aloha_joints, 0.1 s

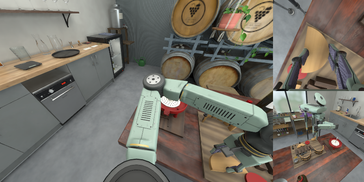R joints 7 100 79 124 75 92 129, 350 -367 84, -1 0 -100, 99 13 -1, 53. Torso joints 615. Base. Head 0 40. Camera 241 0 554, 77 0 -64, 0 -100 0
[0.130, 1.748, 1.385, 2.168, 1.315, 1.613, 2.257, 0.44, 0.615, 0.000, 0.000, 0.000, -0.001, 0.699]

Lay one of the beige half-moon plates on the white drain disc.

[0.042, 1.779, 1.361, 2.174, 1.277, 1.611, 2.053, 0.35, 0.615, 0.000, 0.000, 0.000, -0.001, 0.698]
